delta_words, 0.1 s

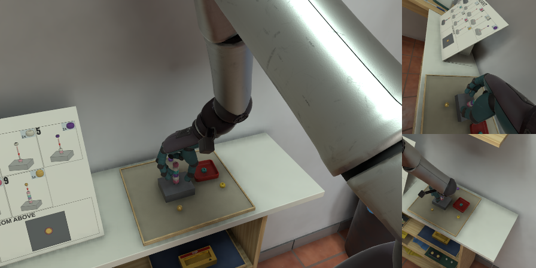R -42 527 579, 0 100 0, -97 0 26, 30, tips 15 24 124, 24 70 125, 6 70 125, -10 40 66, -21 39 59. Camera 630, 1 57 82, 100 -2 0

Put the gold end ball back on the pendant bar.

R down 11 near 6 ccw 11 close 5t500503500i500497500m500497500l500501500
